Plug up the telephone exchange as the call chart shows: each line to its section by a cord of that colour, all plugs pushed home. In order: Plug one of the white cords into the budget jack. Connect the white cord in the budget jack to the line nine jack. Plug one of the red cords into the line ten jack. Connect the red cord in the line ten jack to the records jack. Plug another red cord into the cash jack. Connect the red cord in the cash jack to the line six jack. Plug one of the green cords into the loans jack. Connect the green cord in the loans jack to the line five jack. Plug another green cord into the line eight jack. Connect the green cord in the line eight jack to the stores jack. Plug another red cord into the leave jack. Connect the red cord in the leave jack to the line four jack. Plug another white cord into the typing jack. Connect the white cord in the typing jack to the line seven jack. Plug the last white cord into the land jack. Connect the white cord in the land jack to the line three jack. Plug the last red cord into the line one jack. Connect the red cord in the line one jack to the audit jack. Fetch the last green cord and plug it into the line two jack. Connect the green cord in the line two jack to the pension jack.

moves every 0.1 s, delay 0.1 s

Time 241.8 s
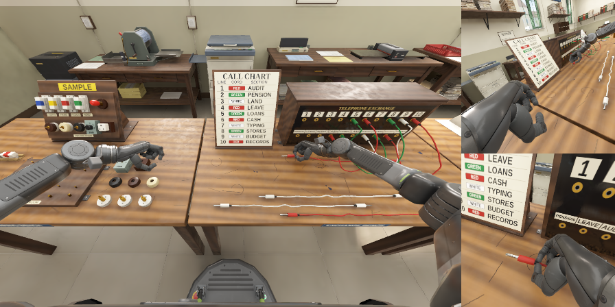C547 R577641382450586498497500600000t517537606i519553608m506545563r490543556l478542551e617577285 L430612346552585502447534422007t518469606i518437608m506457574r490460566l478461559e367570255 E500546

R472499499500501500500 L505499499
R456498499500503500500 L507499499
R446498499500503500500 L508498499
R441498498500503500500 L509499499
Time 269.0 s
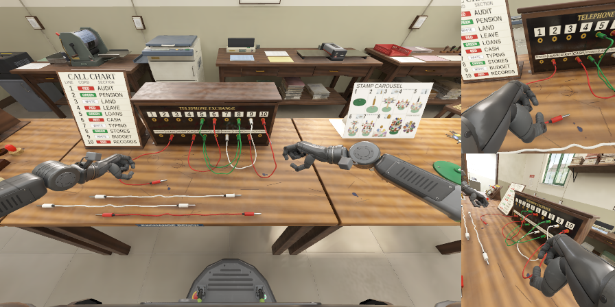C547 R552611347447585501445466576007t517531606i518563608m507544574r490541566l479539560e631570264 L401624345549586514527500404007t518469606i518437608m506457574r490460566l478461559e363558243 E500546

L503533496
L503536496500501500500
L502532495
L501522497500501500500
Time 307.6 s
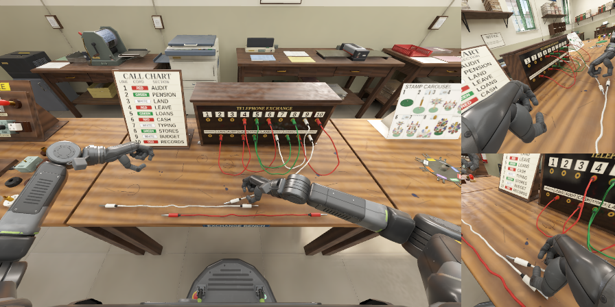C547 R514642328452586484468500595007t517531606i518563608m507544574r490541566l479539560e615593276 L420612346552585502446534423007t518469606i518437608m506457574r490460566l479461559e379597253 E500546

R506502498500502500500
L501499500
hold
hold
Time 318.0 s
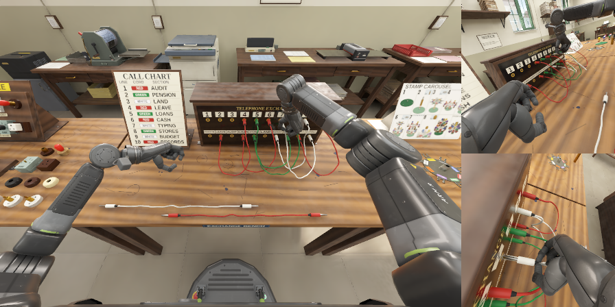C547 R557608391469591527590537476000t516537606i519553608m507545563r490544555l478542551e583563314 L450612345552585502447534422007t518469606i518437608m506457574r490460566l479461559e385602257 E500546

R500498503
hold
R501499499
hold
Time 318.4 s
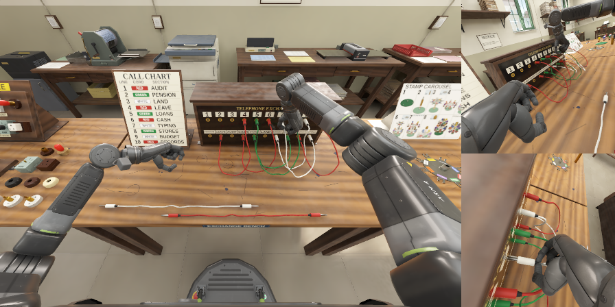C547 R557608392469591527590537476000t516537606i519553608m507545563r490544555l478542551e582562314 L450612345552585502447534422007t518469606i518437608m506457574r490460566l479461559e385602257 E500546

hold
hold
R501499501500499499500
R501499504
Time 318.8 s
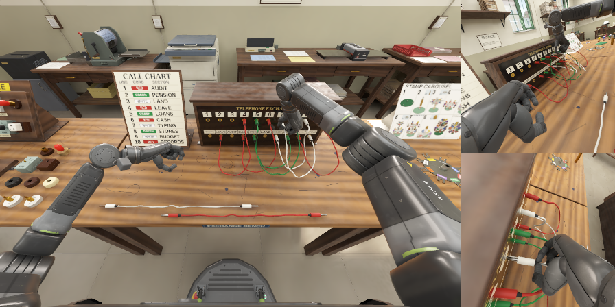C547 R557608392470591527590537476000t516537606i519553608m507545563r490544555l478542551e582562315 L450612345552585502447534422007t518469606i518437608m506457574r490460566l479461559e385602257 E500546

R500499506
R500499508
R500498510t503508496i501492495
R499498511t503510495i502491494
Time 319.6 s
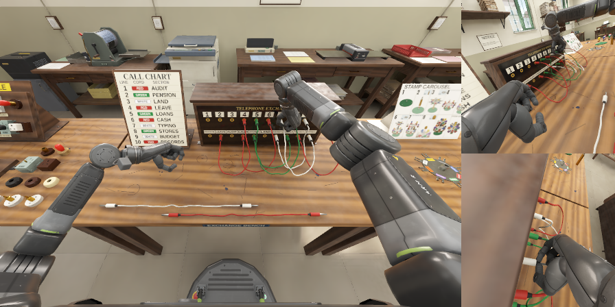C547 R557608399470592526590536477000t514538606i520553608m507545563r490544555l478542551e572560318 L450611346552585502447534422007t518469606i518437608m506457574r490460566l479461559e385602258 E500546

R500498508
hold
hold
hold
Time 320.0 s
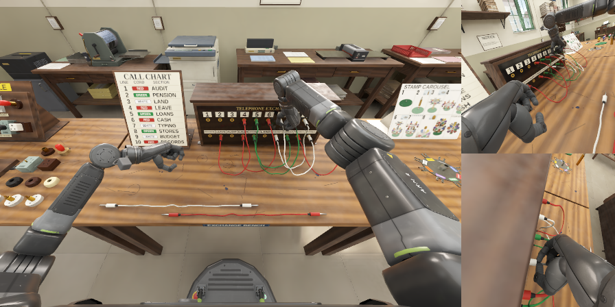C546 R557608400470592526590536476000t513539606i519553608m507545563r490544555l478542551e571559319 L450611346552585502447534422007t518469606i518437608m506457574r490460566l479461559e385603259 E500546

hold
R501499504
R501501501
R501501500t505508495i502492494m500500502r500498502l501500501
R501500499t504499499i500502498m500500504r500499503l501498505
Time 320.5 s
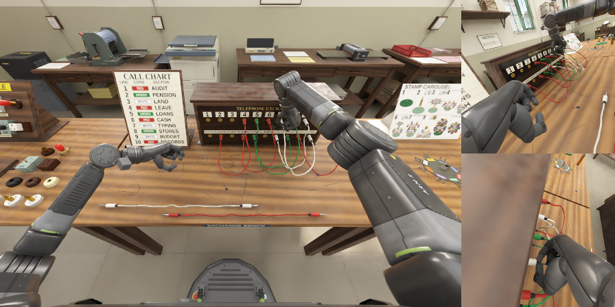C547 R557608399470592527590536477000t514538606i519553608m507545563r490543556l478542551e573560318 L450611345552585502447534422007t518469606i518437608m506457574r490460566l479461559e385603258 E500546

R501499499t504493502i499509500m499500508r500496507l501498508
R502498497t503492502i498509500r500498508
R503493491t502493502i498507501m500500506 L498500497500499500500
R504488484500499500500t502495500i499502500m500500502r500501503l500500502 L495502495499498500500
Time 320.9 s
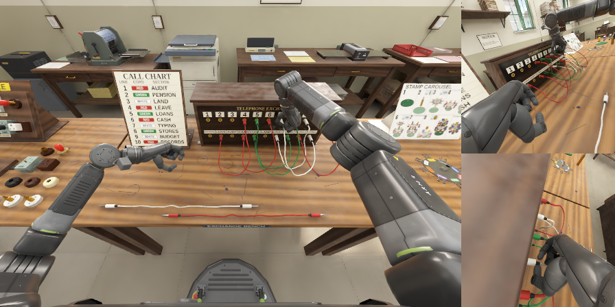C547 R557607397470592527590536477008t517531607i518563608m506544572r490540564l479539559e576561316 L449612345552585502447534422007t518469606i518437608m506457574r490460566l479461559e385602257 E500546

R504486474500497500500t501500499m500500502e532500490 L492504493498497500500
R503486465500494501500t500501499r500500501e540500485 L491506492497496500500
R503486454500490501500t499502500m500499501 L489507491497495500500
R503485446500487500500m500499501e549496474 L486508490497494500500
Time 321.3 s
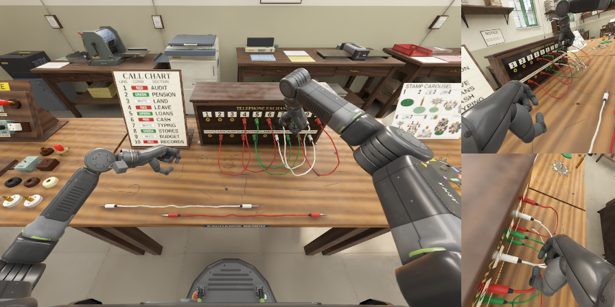C547 R558601384468591525592536485008t518531606i518563608m506544573r490540566l478539560e592561310 L445614342552585502452531418007t518469606i518437608m506457574r490460566l479461559e382602252 E500546

R503488447502481499500e547495471 L483510489496493501500
R501492453505476499500e543498469 L481512487495493501500
R500498463508472499500e538502468 L479513486495492500500
R500502473510470498500 L479514486494492500500
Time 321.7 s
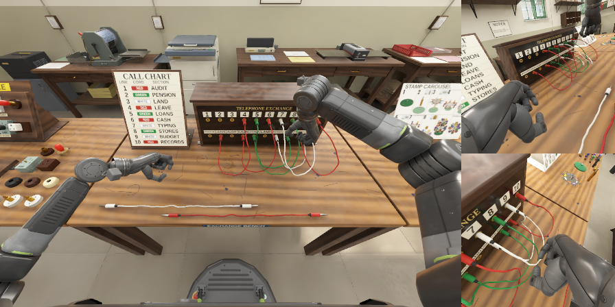C547 R559598365463590521592535516007t517531607i518563608m506543574r490540566l478539560e610560299 L437620338552585502461526412007t518469606i518437608m506457574r490460566l479461559e379599243 E500546

R501504479512468498500 L478514486494492500500
R500506482513467498500 L478514486494491500500
R500507485515466498500 L478514486495491501500
R500507487515465498500 L478514486495491501500
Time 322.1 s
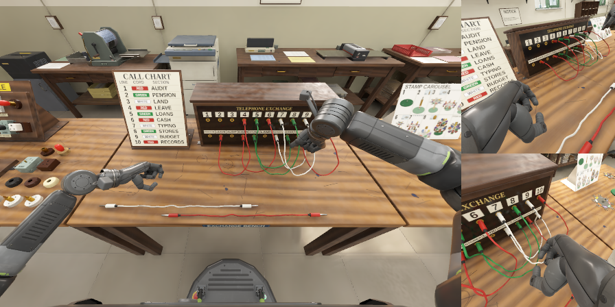C547 R558601358456588519575524562007t517531607i518563608m506543574r490540566l478539560e622562284 L428626332552586501472518406007t518469606i518437608m506457574r490460566l479461559e376596234 E500546

R501508488515465498500 L478515485494492501500
R501508490515466498500 L478514486494492501500
R500509491515466498500 L478514487494492501500
R499510492515466499500 L479514487495492500500
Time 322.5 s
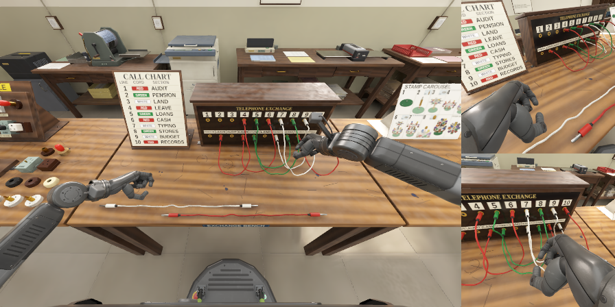C547 R558604353451586514535505593007t517531607i518563608m506543574r490540566l478539560e631562269 L419632326551586501484510402007t518469606i518437608m506457574r490460566l479461559e375593226 E500546

R499510493515467499500 L481513488495492500500
R500509493514468499500 L483511490496493500500
R501507495513472499500 L487508493496495501500
R501505497511477499500 L491506495497496500500
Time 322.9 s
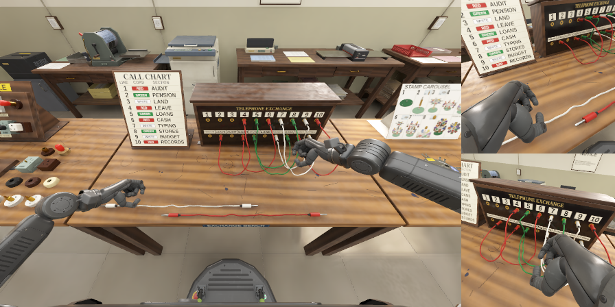C547 R558608350447585507491486599007t517531607i518563608m506543574r490540566l478539560e634560261 L412637322551586501494504400007t518469606i518437608m506457574r490460566l479461559e375592221 E500546

R500505497510480499500 L492505496498497500500
R500505497509480499500 L493505496498498500500
R499506496509480498500 L494504496498498501500
R499506496510479498500e497516502 L494504497498497501500
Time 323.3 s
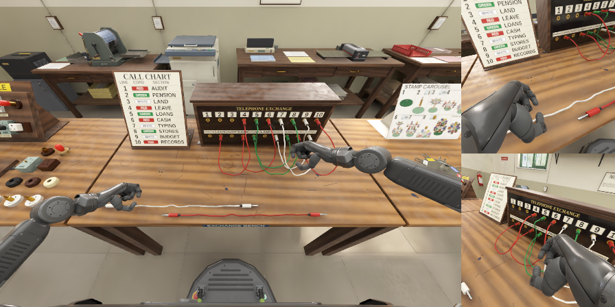C547 R558610348447585504464474590007t517531607i518563608m506543574r490540566l478539560e634562261 L409639320551586500497501400007t518469606i518437608m506457574r490460566l479461559e376592218 E500546

R499504496509481499500 L494503497
R499503496507484500500 L495503497499498500500
R499501498504490500500
hold
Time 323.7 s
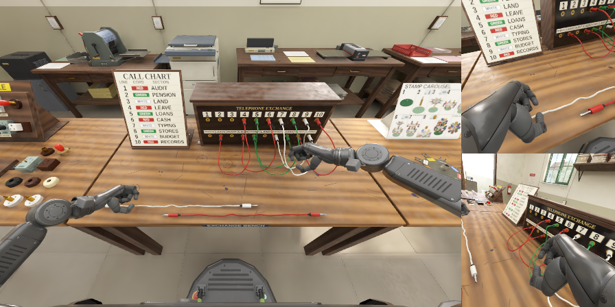C547 R557612346447585501446465576007t517531607i518563608m506543574r490540566l478539560e633567262 L407640318551586500501500400007t518469606i518437608m506457574r490460566l479461559e376591217 E500546

hold
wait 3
R500500502
hold
hold
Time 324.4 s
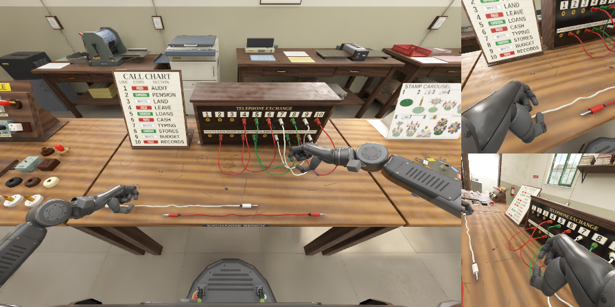C547 R557612346447585500445465576007t517531607i518563608m506543574r490540566l478539560e632567262 L407640318551586500500500400007t518469606i518437608m506457574r490460566l479461559e376591217 E500546

hold
B500499500
B500494500
B500485500
B500475500
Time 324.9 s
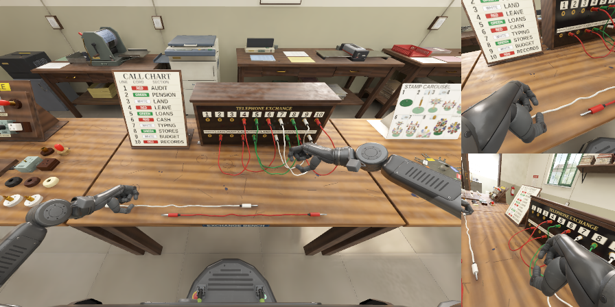C547 R558612346448585500445466576007t517531607i518563608m506543574r490540566l478539560e635567262 L407640318551586500500500400007t518469606i518437608m506457574r490460566l479461559e378591217 E500546

B500465500
B500457500
B500450500
B500445500
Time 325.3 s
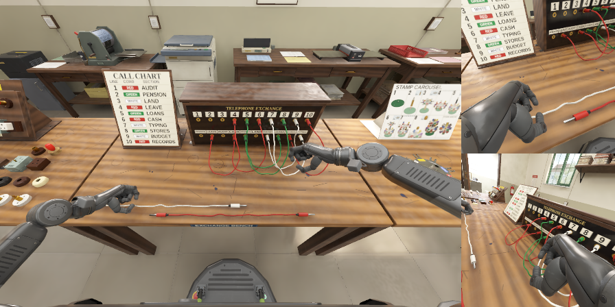C547 R558612346447585500445466576007t517531607i518563608m506543574r490540566l478539560e636567262 L408640318551586500500500400007t518469606i518437608m506457574r490460566l479461559e380591217 E500546

B500441500
B500437500
B500435500
R502501501 B499435500
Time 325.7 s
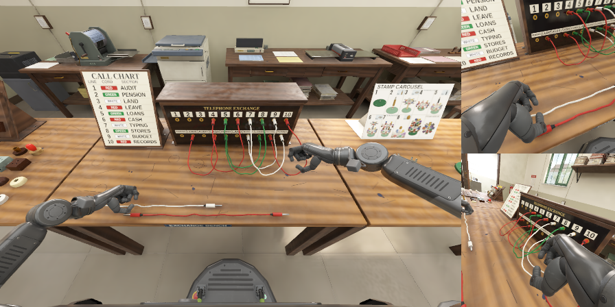C547 R557612346447585501445465576007t517531607i518563608m506543574r490540566l478539560e636567262 L407640318551586500500500400007t518469606i518437608m506457574r490460566l479461559e380591217 E500546

B499435500
B500438500
R499499500 B500441500
B500447500
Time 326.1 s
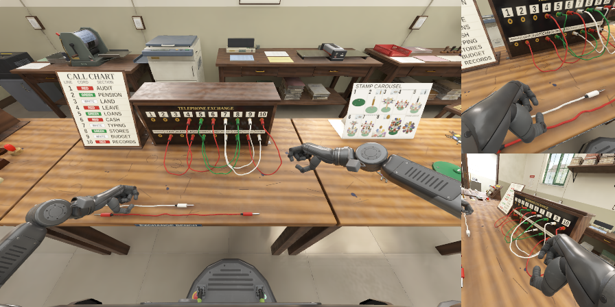C547 R557612347447585501445465576007t517531607i518563608m506543574r490540566l478539560e635567262 L407640318550586500500500400007t518469606i518437608m506457574r490460566l479461559e378591217 E500546

B500453500
B500461500
L497501500 B500469500
B500478500
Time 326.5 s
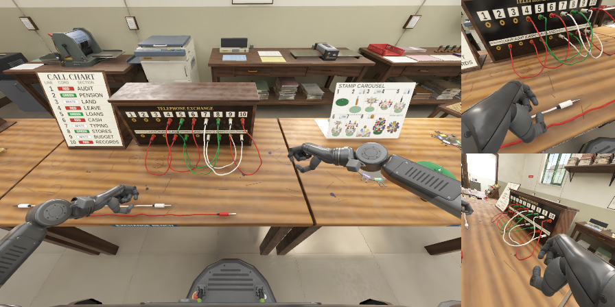C547 R557612346447585500445465576007t517531607i518563608m506543574r490540566l478539560e633567262 L406640318550586500500500400007t518469606i518437608m506457574r490460566l479461559e376591217 E500546

B500488500
hold
hold
hold
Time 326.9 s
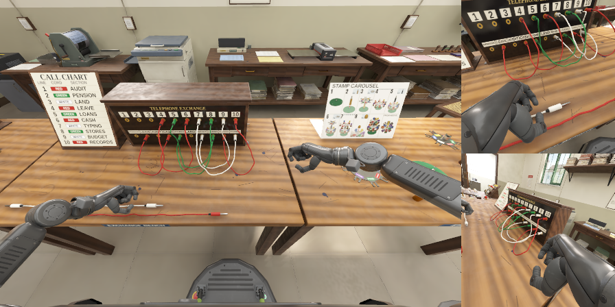C547 R557612346447585500445465576007t517531607i518563608m506543574r490540566l478539560e632567262 L406640318551586500500500400007t518469606i518437608m506457574r490460566l479461559e375591217 E500546

hold
hold
hold
hold
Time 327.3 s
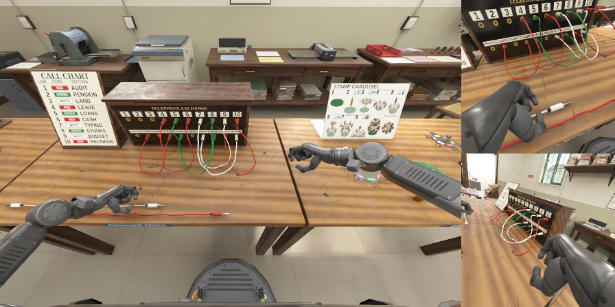C547 R557612346447585500445465576007t517531607i518563608m506543574r490540566l478539560e632567262 L407640318551586500501500400007t518469606i518437608m506457574r490460566l479461559e376591217 E500546

hold
hold
L508509503
L516517505
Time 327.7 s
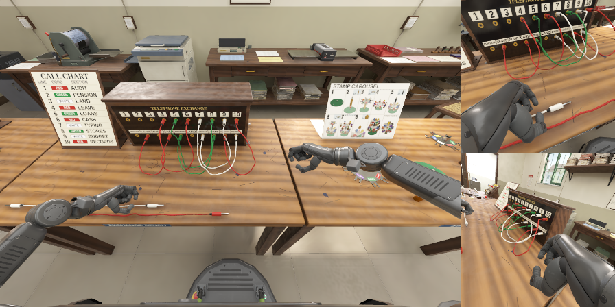C547 R557612346447585500445465576007t517531607i518563608m506543574r490540566l478539560e632567262 L407640318551586500500500400007t518469606i518437608m506457574r490460566l479461559e376592217 E500546

L517521505500499500500
L512519505
L507518502
L503515501
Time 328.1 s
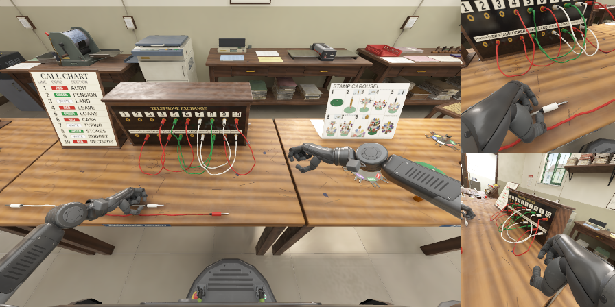C547 R557612346447585500445465576007t517531607i518563608m506543574r490540566l478539560e632567262 L413649320551586501501500400007t518469606i518437608m506457574r490460566l479461559e379597219 E500546

L500509500
hold
hold
Lt499497500i500503500
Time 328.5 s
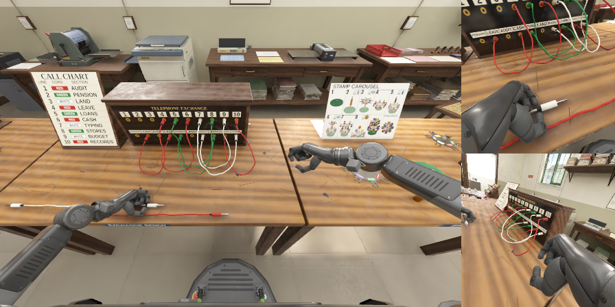C547 R557612347447585501445465576007t517531607i518563608m506543574r490540566l478539560e632567262 L413651321551586501501500400008t518469606i518437608m506457574r490460566l479461559e379598220 E500546

Lt499495500i500505500
hold
Li500505500
Li501505500
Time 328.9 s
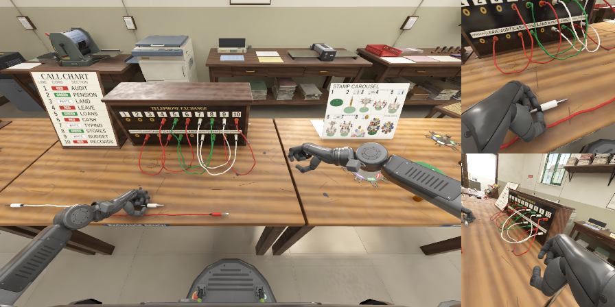C546 R557612347447585501445465576007t517531607i518563608m506543574r490540566l478539560e632567262 L413651321551586501501500400003t518467607i518441608m506457574r490460566l479461559e379598220 E500546

Li501505500
Lt499496500i501505500
Li499500500
Lt499498499i500502499
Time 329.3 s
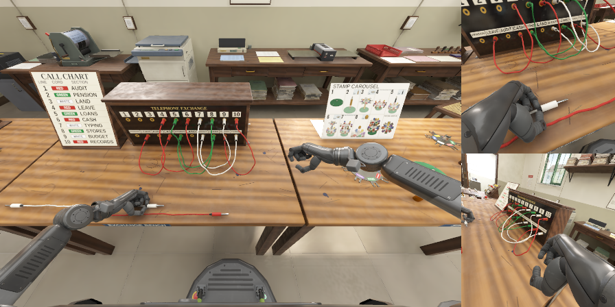C547 R557612347447585501445465576007t517531607i518563608m506543574r490540566l478539560e632567262 L413651321551586501501500400000t518466607i519447608m506457574r490460566l479461559e379598220 E500546

Lt500495497i501505497m500500498r500499498l500500498
Lt500492495i502509495m500500497r500500497
Lt500491496m500500497r500500497l501500497
Lm500500497r500500497
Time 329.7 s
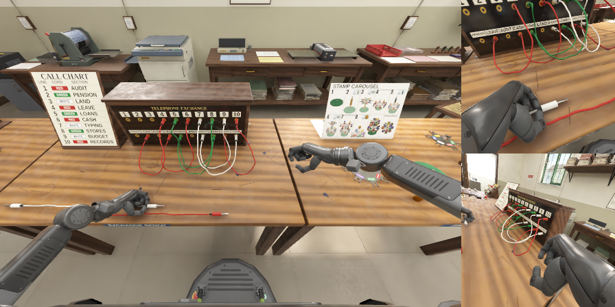C547 R557612346447585500445465576007t517531607i518563608m506543574r490540566l478539560e632567262 L413651320551586501501500400000t519465606i520448607m506457571r490460564l479461558e379598220 E500546

L500498501i500508496m500500497r500500497l501499498
L500494501m500500497r500500497l500500498
L500488501t500491496m500500497r500500497l500500498
L500483500t500493497i501506497m500500497l500500498
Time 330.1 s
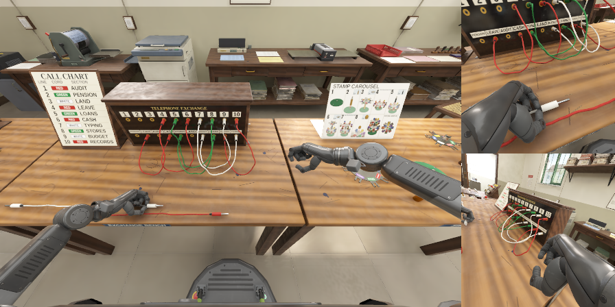C547 R557612346447585500445465576007t517531607i518563608m506543574r490540566l478539560e632567262 L413650320551586501501500400000t518464606i519448608m506457568r490460560l479460555e379597219 E500546

L500478500t500496498i501504498m500500497r500499497l500499498
L500475500m500499498r500499498
L501483500r500499499l500499499
Lt500495498r500498500
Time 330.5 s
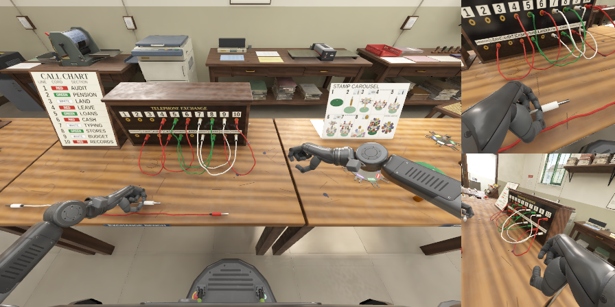C547 R557612346447585500445465576007t517531607i518563608m506543574r490540566l478539560e632567262 L413641320550586501501500400000t518465606i520448608m506456564r490459557l479459552e376593219 E500546

L500499501
hold
hold
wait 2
L499500501
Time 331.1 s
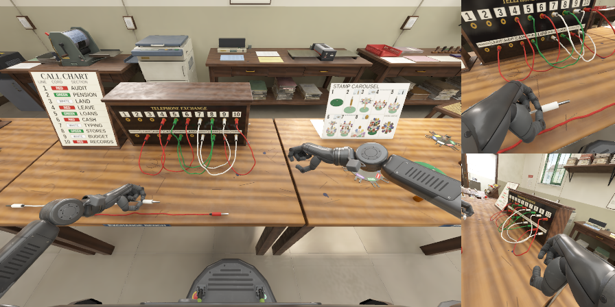C547 R557612346447585500445465576007t517531607i518563608m506543574r490540566l478539560e632567262 L413641320551586501501500400000t518465607i520448608m506456564r490457558l478459552e376593219 E500546

hold
hold
hold
Lt500493497i501506497e496494502
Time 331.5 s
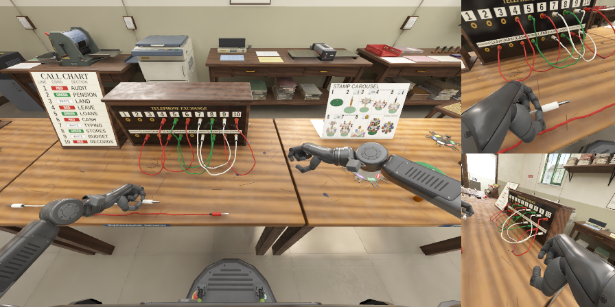C547 R557612346447585500445465576007t517531607i518563608m506543574r490540566l478539560e632567262 L413641320551586501501500400000t518465607i520448608m506456564r490457558l478459552e376593219 E500546

Li501507496m500500499r499500499e489483505
Ll500499499e485475507
Le484471509
Le485471511
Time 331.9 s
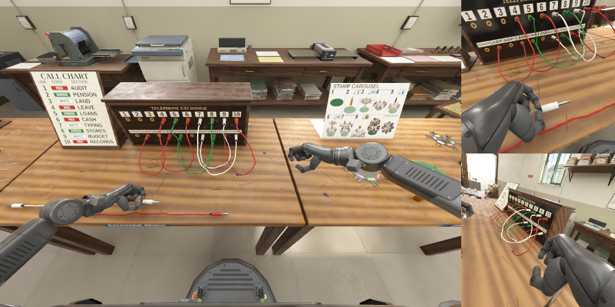C547 R557612346447585500445465576007t517531607i518563608m506543574r490540566l478539560e632567262 L413641321551586501501500400000t518465607i520448608m507456563r489457557l478458551e371584222 E500546

L503499501499496500500e489476509
L508496502497489501500e496491503
L514494502495482502500e510521493
L518492504495476503500e523546490
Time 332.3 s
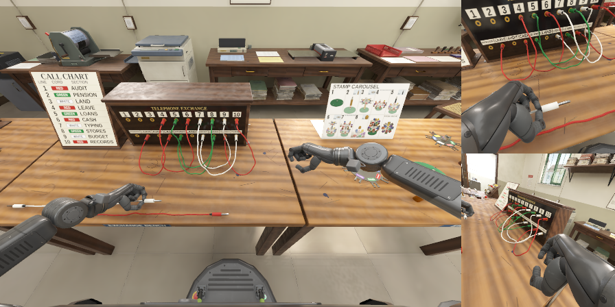C547 R557612346447585500445466576007t517531607i518563608m506543574r490540566l478539560e633567262 L416640321549587504515496401000t518465607i520448608m507456563r489457557l478458551e370582222 E500546

L520489506494470504500t501492496m500499499r500499499
L522488507493466504500t501491496i501509495
L524488508492463505500t501489495i501510494
L525488509492462505500t501488494i502511493
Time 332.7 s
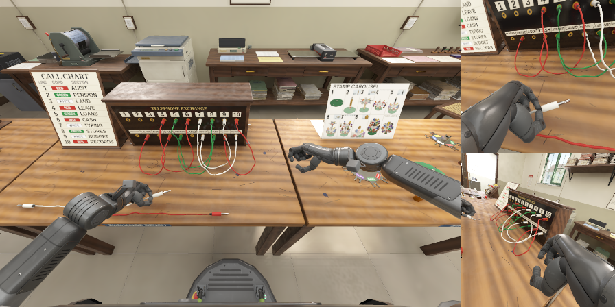C547 R557612347447585501445465576007t517531607i518563608m506543574r490540566l478539560e632567262 L425636324540590516558489419000t518464607i519448608m507455562r490457556l478458551e383605227 E500546

L524488509493465504500t501487493i502512492
L520490507494472503500t502485492i503513491
L515493504494479503500
L515494504494482502500e513501545
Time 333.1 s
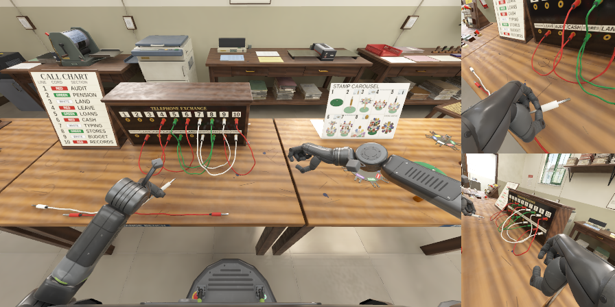C547 R557612346447585500445465576007t517531607i518563608m506543574r490540566l478539560e632567262 L432632327527594523586487451000t518464607i519448608m507455562r490457556l478458551e400619246 E500546

L520492507497486501500t501489494i502510493e480471559
L519492509499492501500t501491495i502509495e457443565
L504498502497492501500t501490495i502510494e453427555
L492502496495490501500t501488494i502511493e468439537
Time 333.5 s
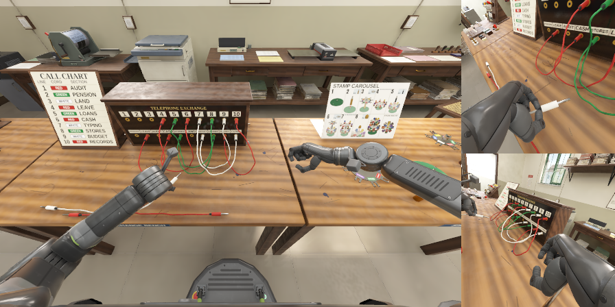C547 R557612346447585500445465576007t517531607i518563608m506543574r490540566l478539560e632567262 L439629329521595524593488465000t518464607i519448608m507455562r490457556l478458551e388600269 E500546

L493501496496490501500t502487493i503512492e486462524
L501499499497492500500t501487493e499479520
L505498501498494500500t501489494i502511493e502481521
L505498501498494500500t501493496i502507496e502478522
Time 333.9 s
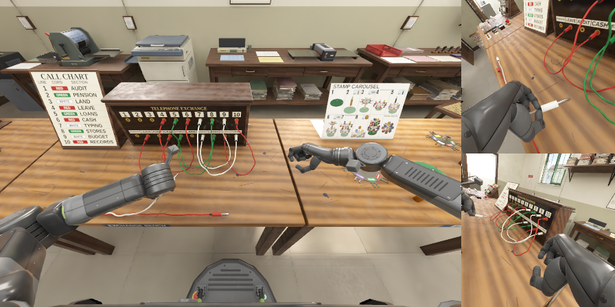C547 R557612346447585500445465576007t517531607i518563608m506543574r490540566l478539560e632567262 L438629329517596523597488478000t518464607i519448608m507455562r490457556l478458551e385588279 E500546

L504497502498493500500e503477522
L504497502498493500500e505480520
L504497501498494501500e507482518
L509498506497488501500e516477528
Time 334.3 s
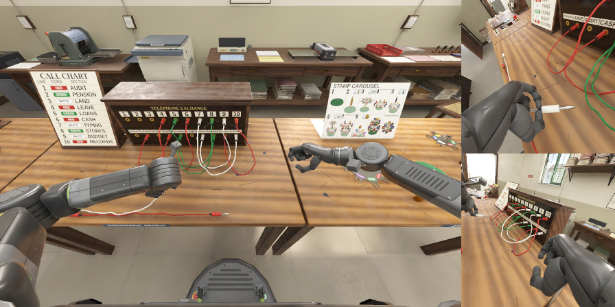C547 R557612346447585500445466576007t517531607i518563608m506543574r490540566l478539560e632567262 L440628329514597522599488488000t517464607i523449608m507455562r490457556l478458551e386579287 E500546

L516498514495479502500e531471541
L518502526495479503500t501492496e537478540
L516509539497486502500t502490495i498508494e537491530
L511513547498493501500t502489494i498509493
